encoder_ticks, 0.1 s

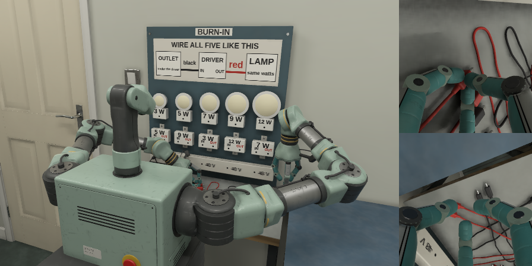R joints 97 55 -73 96 -141 138 42, 509 -350 133, 12 -1 -99, -60 80 -8, 24, tips 0 -20 147, 17 10 147, -17 10 147. L joints 99 33 -112 97 -81 31 -23, 579 16 16, 27 -67 -69, 25 -65 72, 5, tips 0 7 142, 12 -3 145, -11 -3 144. Torso joints 196. Base. Camera -504 -367 583, 91 32 -28, 34 -94 2
3156,2674,1220,3142,445,3619,2522,24,0,-20,147,17,10,147,-17,10,147,3178,2426,775,3153,1121,2404,1792,5,0,7,142,12,-3,145,-11,-3,144,196,0,0,2048

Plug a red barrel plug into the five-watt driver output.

3156,2674,1220,3142,445,3619,2522,24,0,-20,147,17,10,147,-17,10,147,3188,2429,772,3164,1116,2405,1805,2,0,-3,137,-11,5,130,11,6,129,196,0,0,2048
